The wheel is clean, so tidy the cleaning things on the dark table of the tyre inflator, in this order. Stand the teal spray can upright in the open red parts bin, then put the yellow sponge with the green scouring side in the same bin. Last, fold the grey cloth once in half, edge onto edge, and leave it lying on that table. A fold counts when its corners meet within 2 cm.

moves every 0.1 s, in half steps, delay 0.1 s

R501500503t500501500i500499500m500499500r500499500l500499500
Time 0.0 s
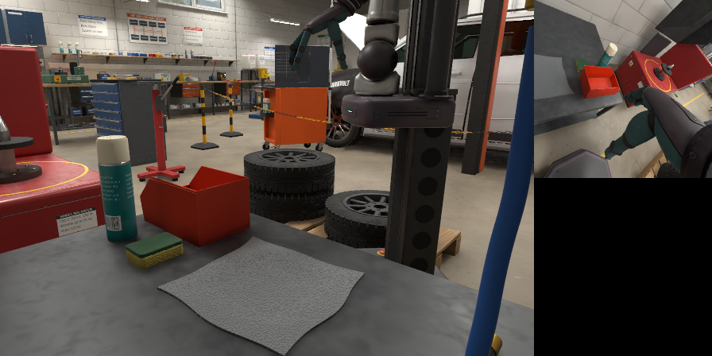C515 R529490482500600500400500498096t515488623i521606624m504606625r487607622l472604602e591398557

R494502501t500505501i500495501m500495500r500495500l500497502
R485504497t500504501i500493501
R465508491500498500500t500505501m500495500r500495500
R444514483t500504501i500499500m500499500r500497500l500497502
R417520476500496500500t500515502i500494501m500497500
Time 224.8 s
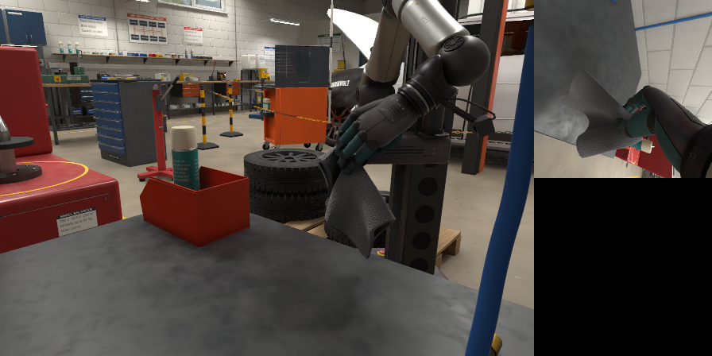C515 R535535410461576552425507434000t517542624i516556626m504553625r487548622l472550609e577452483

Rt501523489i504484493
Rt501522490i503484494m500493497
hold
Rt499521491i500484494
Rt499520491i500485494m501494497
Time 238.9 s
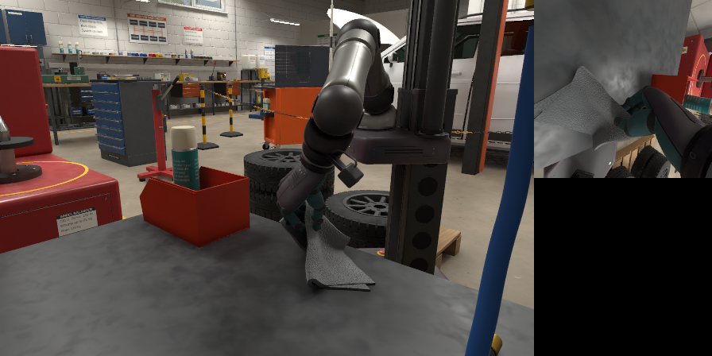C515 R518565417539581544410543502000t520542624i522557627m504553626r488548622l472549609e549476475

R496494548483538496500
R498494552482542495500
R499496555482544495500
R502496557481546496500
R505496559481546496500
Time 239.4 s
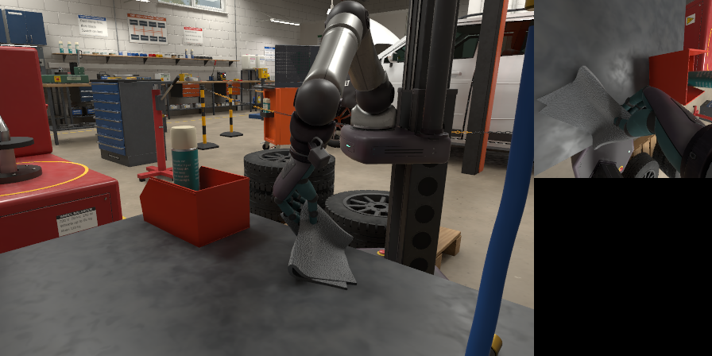C515 R518565425550583523414547520000t520542624i522557627m504553626r488548622l472549609e544464485

R510496560480544498500
R512498560477544501500
R520498560477542506500
R524498560475542507500
R528500561475542507500
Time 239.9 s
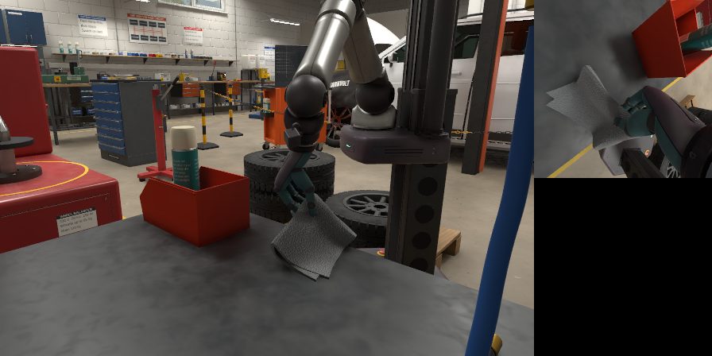C515 R520565435552585493422551538000t520542624i522557627m504553626r488548622l472549609e545450496

R530500562475542507500
R532502563475542507500
R531504560475542507500
R529506554475542507500
R526512547473540508500
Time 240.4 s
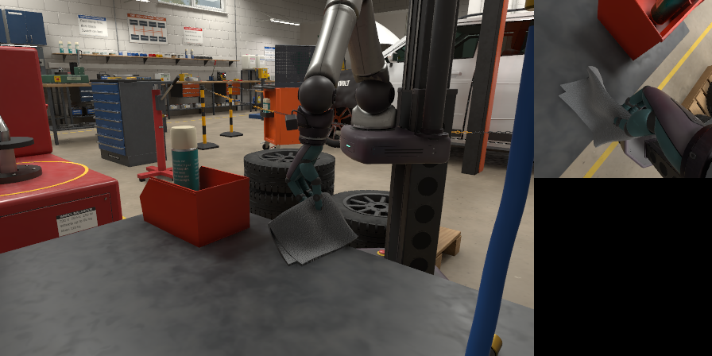C515 R526565446542584465433554550000t520542624i522557627m504553626r488548622l472549609e552440506

R523522548470536508500
R520532548469532510500
R516536543469526510500
R512536535472522510500
R507528525478516507500
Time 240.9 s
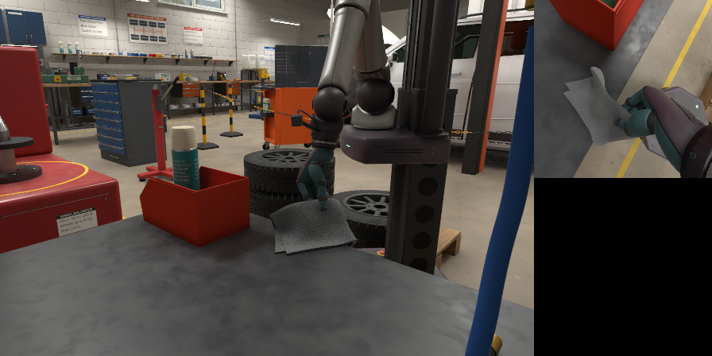C515 R529570454526576440441561553000t520542624i522557627m504553626r488548622l472549609e557437507

R503520517485512504500
hold
hold
hold
hold
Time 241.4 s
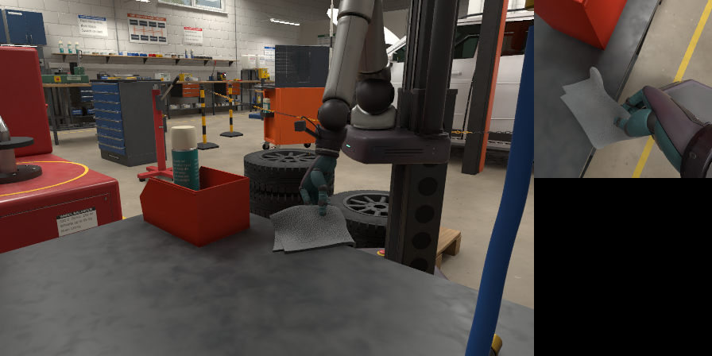C515 R529574456520571433443564551000t520542624i522557627m504553626r488548622l472549609e558438505

hold
R502498501
hold
hold
hold
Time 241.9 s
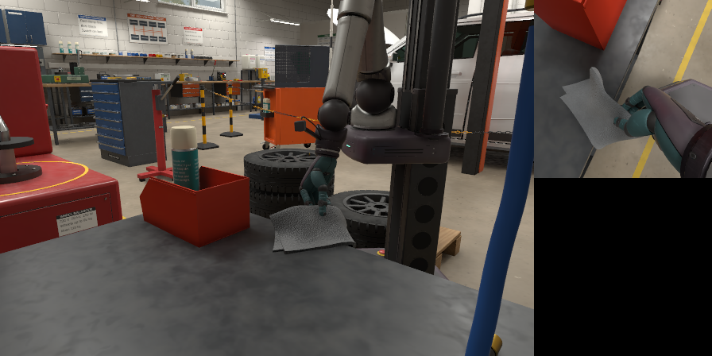C515 R529574456519571433443564551000t520542624i522557627m504553626r488548622l472549609e558438505

hold
hold
hold
hold
hold
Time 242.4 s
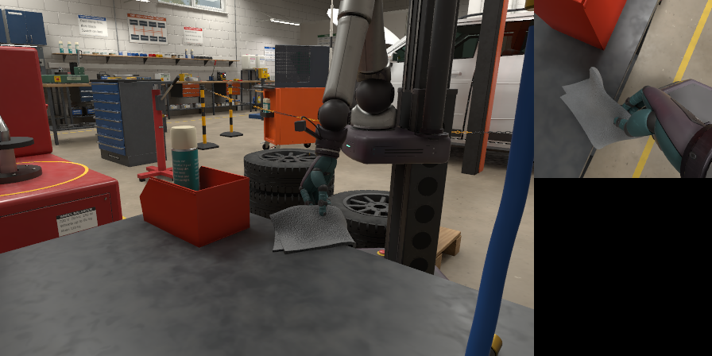C515 R529574456519571433443564551000t520542624i522557627m504553626r488548622l472549609e558438505

hold
R497500498498498499500
R491502492499494497500
R479502481503488492500
R470504470505482489500
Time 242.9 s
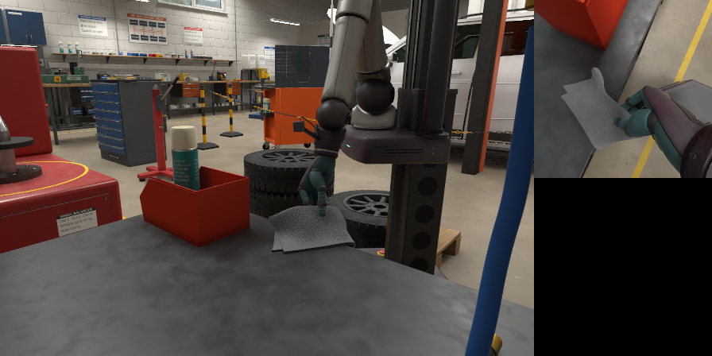C515 R528574455522571433443565550000t520542624i522557627m504553626r488548622l472549609e554439506

R458504459506478485500
R453504453507474483500
R449502450505472482500e396548530
R450502449505472482500e406554523
R450500449506474485500e422554511
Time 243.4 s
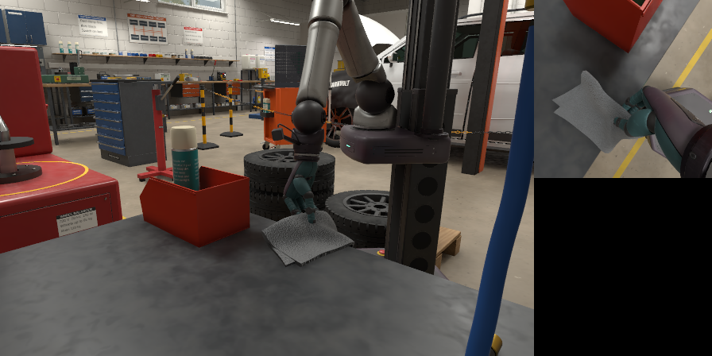C515 R521575447539571441442569544000t520542624i522557627m504553626r488548622l472549609e539444510

R452500447508474488500e437554496
R453500445507474493500e451554483
R455500445508474496500e460556477
R455502445508476496500
R455500445508476496500
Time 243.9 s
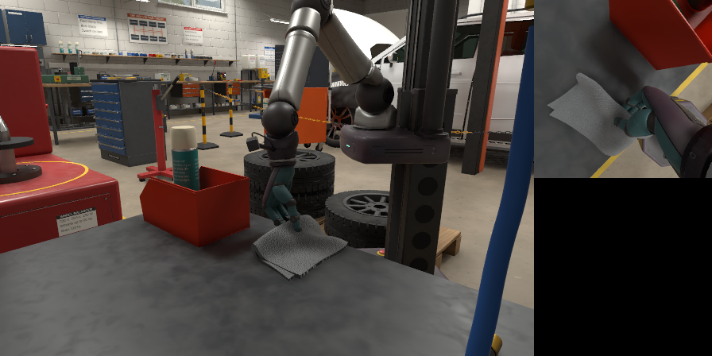C515 R511576435555570455439571537000t520542624i522557627m504553626r488548622l472549609e525457509

R457500443508478496500
R458500444508478496500
R466500454507482497500
R476500469504486498500
R485500483
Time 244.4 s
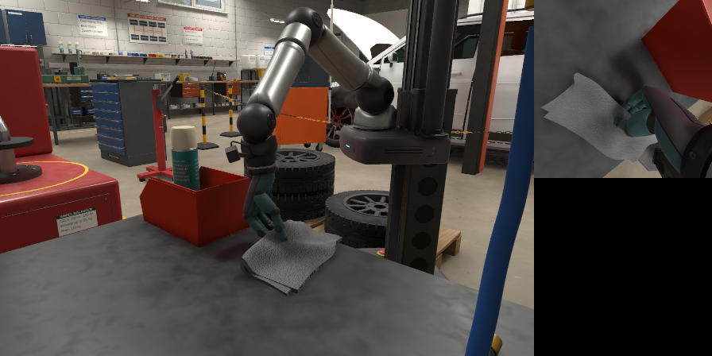C515 R503576425563571467437571532000t520542624i522557627m504553626r488548622l472549609e521469502

hold
R499498497500498500500
hold
R502498501
hold
hold
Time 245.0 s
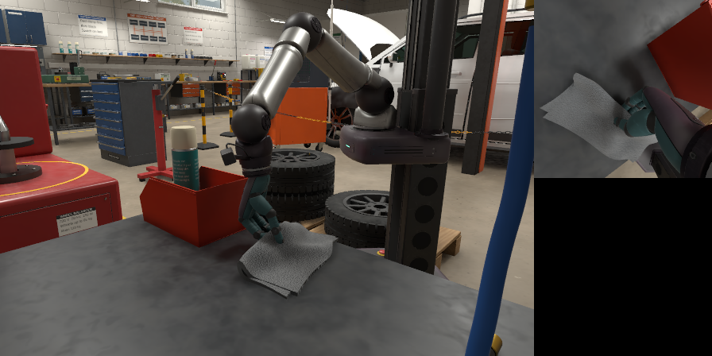C515 R502576424563571469436571530000t520542624i522557627m504553626r488548622l472549609e521470501

R498500496500502500500
R494500488499506497500
R488502479499510497500
R482502473498512496500
R479504471498514496500
R477504470498516496500
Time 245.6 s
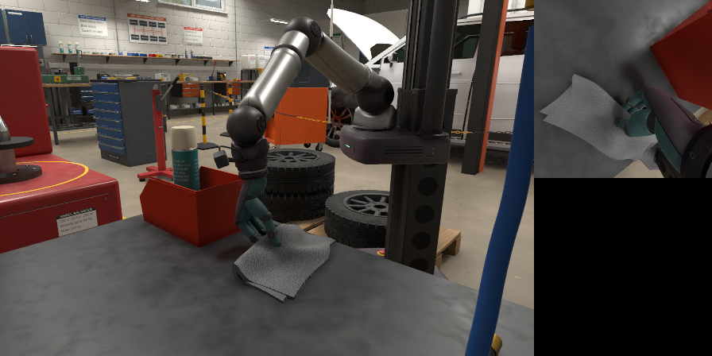C515 R500577420563569465440572534000t520542624i522557627m504553626r488548622l472549609e520474499

R478504468497516498500
R480504469497516498500
R482502473497512498500
R486502478497510498500
R490500486498508499500
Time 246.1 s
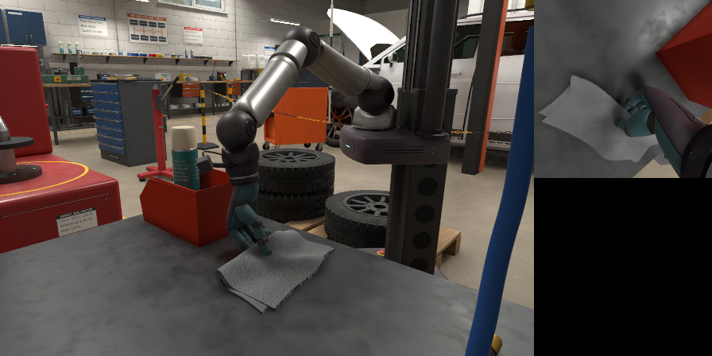C515 R495578414560567457445574538000t520542624i522557627m504553626r488548622l472549609e519480496

hold
R498498499500502500500
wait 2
R502498501
Rt497519492i498485494m500494497
R502500501502500504500t497517493i498486495
R502502501505500506500t497516494i498487495m500495497
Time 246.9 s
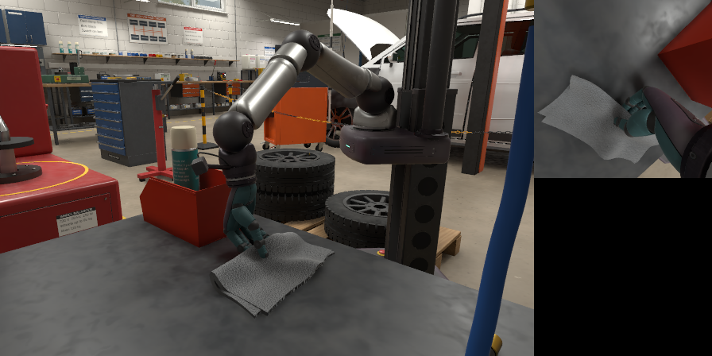C515 R495578413560567456446574539000t520542624i522557627m504553626r488548622l472549609e519481495

R502504501509500511500t497515494
R502508501511500515500t497514495
R501508503510500517500i499488496
R501506503510500514500t497513495m501496498
R501504503506500509500
